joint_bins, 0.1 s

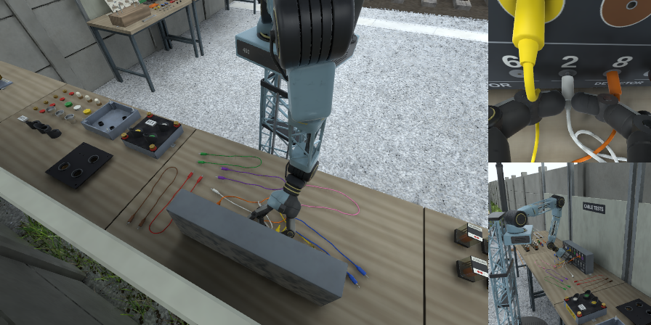R joints -42 74 10 118 38 -62 83, 524 390 64, 72 12 -68, 22 -97 7, 5, tips 0 -17 159, 30 95 176, 0 12 162, -30 95 176. Torso joints 822. Camera 779 549 855, -43 -46 -78, -70 71 -3

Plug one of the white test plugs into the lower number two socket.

128 128 128 128 128 128 128 0 128 122 132 128 133 125 128 139 134 128 134 124 128
